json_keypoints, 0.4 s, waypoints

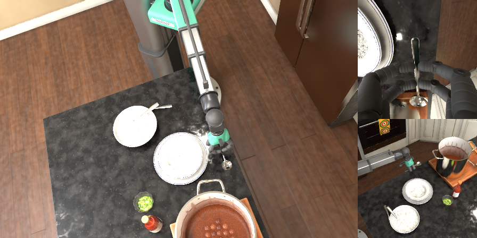R 588 -643 109, 14 -15 -98, 74 68 0, 4, tips 18 -11 130, 18 9 130, -18 8 131, -18 -9 131. Camera 840 -1079 1526, -32 31 -90, 88 46 -15
{"arm": {"points": [570.9, -625.0, 226.0, 578.8, -651.1, 108.6, 596.3, -635.1, 108.6], "thumb": [18.4, -10.7, 130.0], "index": [18.4, 8.9, 130.2], "middle": [-18.4, 8.3, 130.5], "ring": [-18.4, -8.8, 130.8]}}

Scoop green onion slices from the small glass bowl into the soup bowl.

{"arm": {"points": [540.7, -643.6, 224.9, 540.9, -665.4, 106.4, 558.5, -655.9, 106.4], "thumb": [18.4, -9.0, 129.1], "index": [18.4, 4.5, 128.2], "middle": [-18.4, 4.5, 127.8], "ring": [-18.4, -4.1, 128.2]}}
